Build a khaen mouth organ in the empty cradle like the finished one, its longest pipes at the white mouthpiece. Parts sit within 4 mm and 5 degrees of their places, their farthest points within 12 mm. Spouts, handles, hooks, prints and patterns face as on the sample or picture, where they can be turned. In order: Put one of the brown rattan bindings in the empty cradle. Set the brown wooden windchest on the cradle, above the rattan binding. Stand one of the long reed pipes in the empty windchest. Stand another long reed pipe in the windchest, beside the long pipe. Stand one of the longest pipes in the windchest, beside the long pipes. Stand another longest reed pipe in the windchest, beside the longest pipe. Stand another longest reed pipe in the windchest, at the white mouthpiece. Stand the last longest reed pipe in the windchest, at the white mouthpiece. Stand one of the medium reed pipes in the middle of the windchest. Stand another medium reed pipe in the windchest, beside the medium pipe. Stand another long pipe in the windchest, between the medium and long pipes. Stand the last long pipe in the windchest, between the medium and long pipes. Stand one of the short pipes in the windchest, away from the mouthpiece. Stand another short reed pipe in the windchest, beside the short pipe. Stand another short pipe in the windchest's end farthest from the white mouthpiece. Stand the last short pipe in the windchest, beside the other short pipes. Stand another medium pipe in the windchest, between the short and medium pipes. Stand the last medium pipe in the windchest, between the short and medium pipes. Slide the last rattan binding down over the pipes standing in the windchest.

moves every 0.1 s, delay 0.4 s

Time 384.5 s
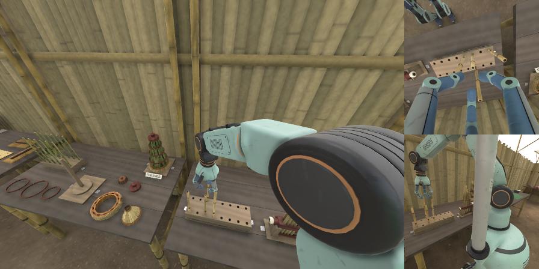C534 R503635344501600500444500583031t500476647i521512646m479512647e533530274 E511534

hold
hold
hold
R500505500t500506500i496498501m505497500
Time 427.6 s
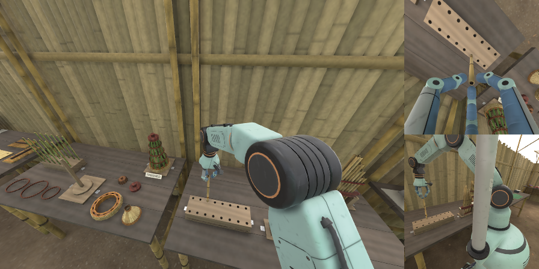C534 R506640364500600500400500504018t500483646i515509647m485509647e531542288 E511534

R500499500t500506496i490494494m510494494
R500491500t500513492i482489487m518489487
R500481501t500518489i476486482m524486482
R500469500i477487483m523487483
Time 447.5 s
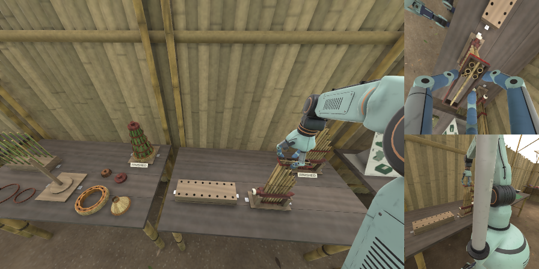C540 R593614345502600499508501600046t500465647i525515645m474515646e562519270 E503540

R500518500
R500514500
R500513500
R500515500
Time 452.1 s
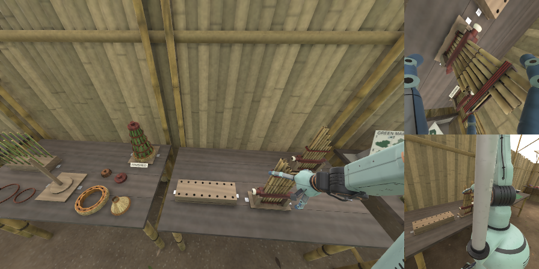C540 R599642332497587550495450587142t500404638i583548637m416548638e567517262 E503540

Rt500511507i491495507m512493508
Rt500511507i490494507m512493507
Rt500509504i489493505m509495504
Rt500507502i495497503m499501500
Rt500498499i499500501m501500501
R500500501t500497498i493497503m507496503
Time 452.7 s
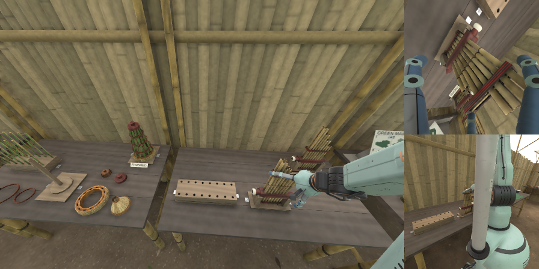C540 R599642333498587550495450587142t500412643i578545642m424544643e567517262 E503540

R500499502t500503501i486492505m515491506
R500499502t500509503i481489506m519489506
R500499502m519491506
Rt500505501
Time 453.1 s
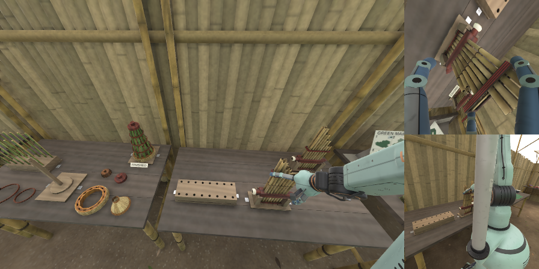C540 R599642333498587550495450586142t500420646i574542645m426543645e567517262 E503540

hold
hold
hold
Rt500499500i483495505m517496504
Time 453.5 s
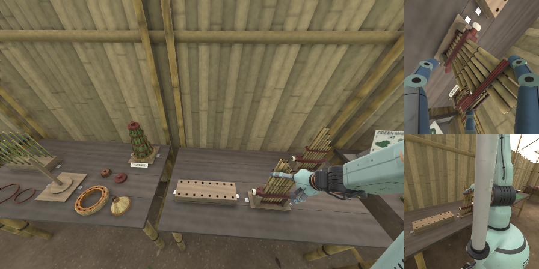C540 R599641334498587550495450586142t500425648i572537646m428536647e567517262 E503540

Rt500498500i484496505m516497504
Ri485497504m515497504
Rt500498499i486497504m514498504
R500501500
R501505500500498500500
R502510500500497500500
R502516500t500499500i487497504m513498504
R501520500i487497504
R500517500t500499500
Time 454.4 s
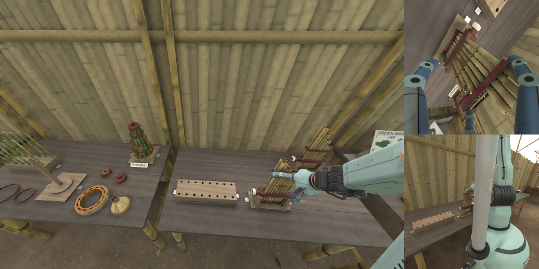C540 R599641334498587550495450586142t500424647i572537646m428536647e567517262 E503540

R500514500i486496504m514497504
R500512500t500502500i485495504m515496504
R499514500t500503501i484495505m516495504
R499517500
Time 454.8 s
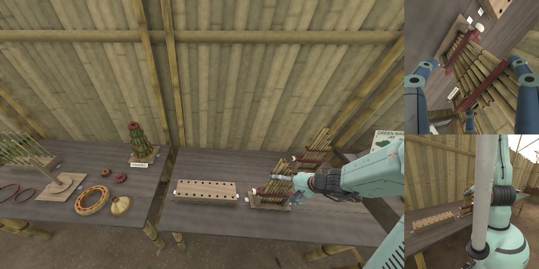C540 R599648334496586550493450586142t500423647i572538646m428537647e571520268 E503540

R499520500t500501500
R499519500t500499500i485496505m515496505
R500516500m515496504
R500512500i486496504m514497504
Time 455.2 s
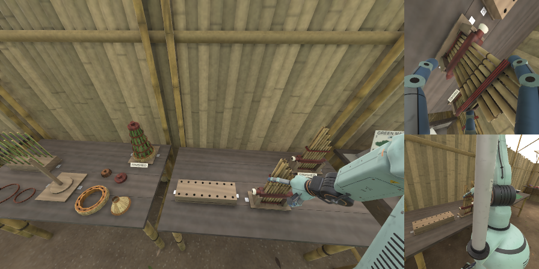C540 R599653334497586550493450586142t500425648i572538646m428537647e574523272 E503540

R500509500
Ri485496505m515496505
hold
hold
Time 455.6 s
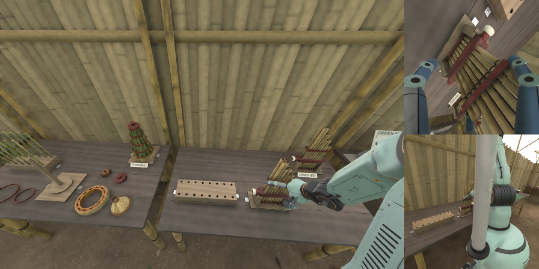C540 R599660334497586550493450586142t500424648i572537646m428537646e577526276 E503540

Rt500501500i484495505m517495505
Rt500502501i482494505m518494505
hold
Rt500502500m518494505
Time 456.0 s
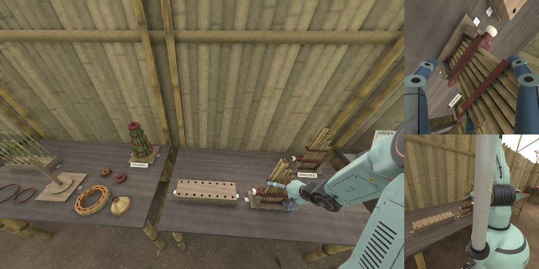C540 R599661334497586550493449586141t500426649i572537646m428536647e578527277 E503540

Ri482494505
Ri483494505m517494505
R500501500t500494498i490498503m510498503
R500499500t500484494i502505497m497505497
Rt500481491i510510492m489510492
Rt500484492i511511491m488511491
Rt500491495m491509493
R500499499i504503497m497504497
R499496493
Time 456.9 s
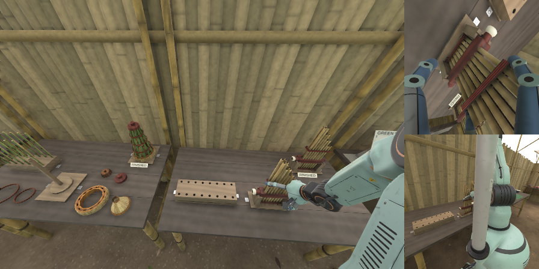C540 R599661334496586550493450586142t500416644i573539645m426538645e578527277 E503540

R499491485
R499482477
R498473473
R498467476
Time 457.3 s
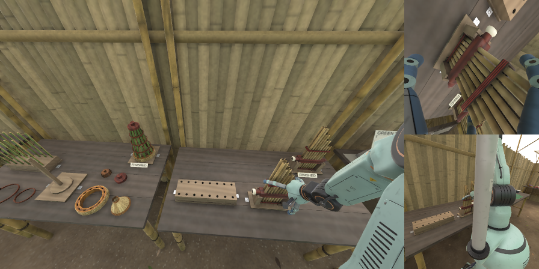C540 R599661334497587550493450586142t500404638i583548637m417548638e577527277 E503540

R499466482
R499472488
R500481492
R500492496
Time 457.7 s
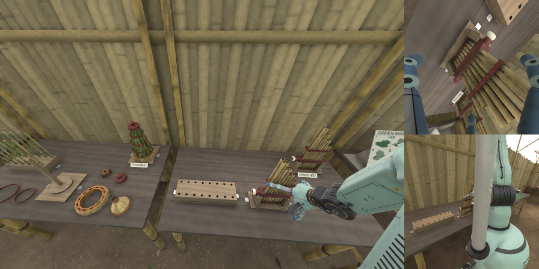C540 R598653325497586550493450586142t500404638i583548637m417548638e573520267 E503540

R500498499
hold
hold
hold
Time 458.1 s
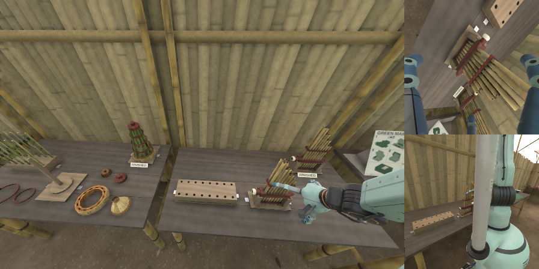C540 R598641318497587550493450586142t500404638i583548637m417548638e565514255 E503540

hold
hold
hold
hold
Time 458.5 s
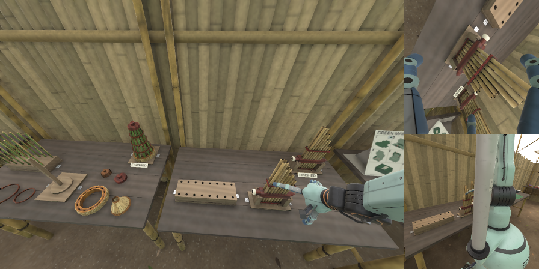C540 R598641318497587550493450586142t500404638i583548637m417548638e564514255 E503540

hold
hold
hold
hold
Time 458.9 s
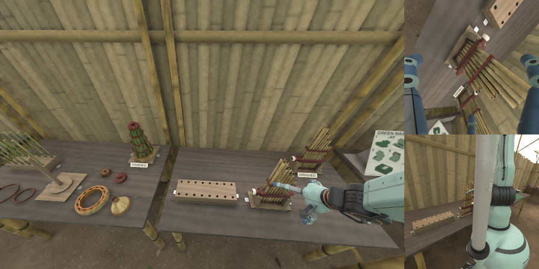C540 R598641318497587550493450586142t500404638i583548637m417548638e564514255 E503540

done
